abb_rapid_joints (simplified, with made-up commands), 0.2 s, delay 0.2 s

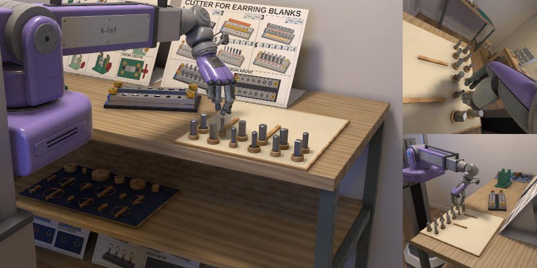R joints 10 83 75 -35 -96 110, 549 -201 84, 0 0 -100, -50 -87 0, 18, tips 15 31 122, 24 64 123, 6 64 123, -8 32 78, -18 32 71. Torso joints 702. Base. Camera -864 -854 626, 83 42 -37, 45 -89 1
MoveAbsJ [10.2,83.0,75.1,-34.8,-96.2,110.0], v10, fine, tool0;
g_MoveTo 18.1;
Set_thumb [15.0,31.0,122.0];
Set_index [23.5,63.8,122.9];
Set_middle [6.4,64.4,122.9];
Set_ring [-8.4,31.8,78.2];
Set_little [-18.3,32.4,70.6];
Set_torso [702.2];
Set_base [0.0,0.0,0.0];

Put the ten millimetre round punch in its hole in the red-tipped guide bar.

MoveAbsJ [10.1,81.6,77.8,-34.8,-95.2,110.9], v60, fine, tool0;
Set_thumb [14.6,31.0,121.9];
Set_index [24.2,64.0,123.4];
Set_middle [6.4,63.7,122.9];
Set_ring [-8.5,31.2,77.2];
Set_little [-17.3,32.3,70.4];
